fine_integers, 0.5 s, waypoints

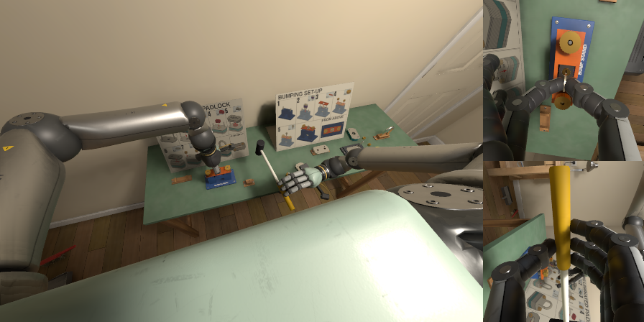R 289 -236 1032, -11 99 -9, -4 9 100, 12, tips 0 -16 145, 23 15 146, 0 14 146, -23 13 146. L 483 -16 984, 8 -9 -99, -100 1 -8, 0, tips 0 9 144, 23 -77 145, 0 -5 145, -23 -78 145. Base. Head -16 58. Camera 120 -22 1599, 50 -15 -85, -28 -96 0
28859,-23568,103192,1599,-22775,-20832,1181,0,-1593,14460,2303,1463,14631,0,1358,14592,-2303,1288,14615,48332,-1567,98418,21968,-22269,1884,0,0,933,14433,2303,-7734,14476,0,-487,14519,-2303,-7790,14518,0,0,0,-2855,10209

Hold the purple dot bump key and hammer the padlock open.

28858,-23575,103208,1654,-22799,-20857,0,0,544,13439,2303,227,14200,0,46,14039,-2303,419,14263,48321,-1485,98113,21970,-22266,1888,0,0,114,14099,2303,-7660,14554,0,815,13815,-2303,-7742,14466,-3,0,1,-2836,10194
